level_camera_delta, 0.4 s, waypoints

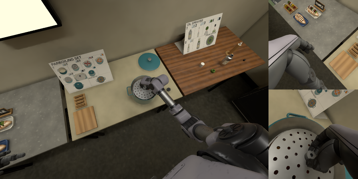R 85 822 383, 1 100 0, -85 1 53, 17, tips 14 27 124, 22 60 126, 5 59 125, -12 43 56, -28 40 51. L -468 487 -63, 40 86 32, 90 -44 6, 96, tips 15 12 123, 26 -105 124, 5 -106 125, -16 -106 122, -40 -102 103. Base. Head -35 66. Camera 933, 0 91 41, 100 0 0

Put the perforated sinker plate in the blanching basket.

R500508500500500500485t502522493i499486495m500491496r500500500l500500500 L500500500t500500500i500500500m500500500
